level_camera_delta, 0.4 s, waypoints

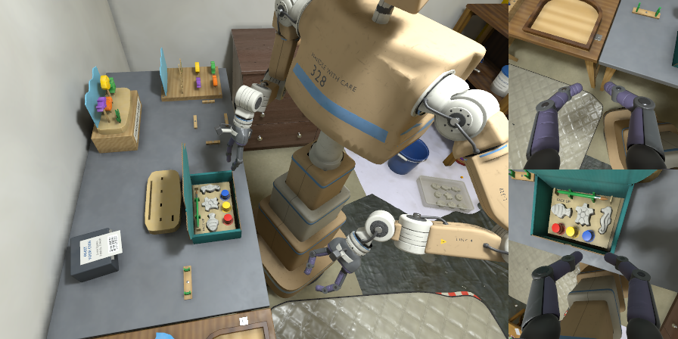R -27 781 612, -21 92 -34, -35 25 90, 33, tips 0 -25 146, 0 25 147. L 219 796 229, -55 76 -33, -51 0 86, 33, tips 0 25 146, 0 -25 147. Base. Camera 926, 5 80 60, 100 -7 0

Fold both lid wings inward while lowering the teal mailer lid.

R500500500500500500501t500500500i500500500 L500500500500500500499t500500500i500500500 B519558367
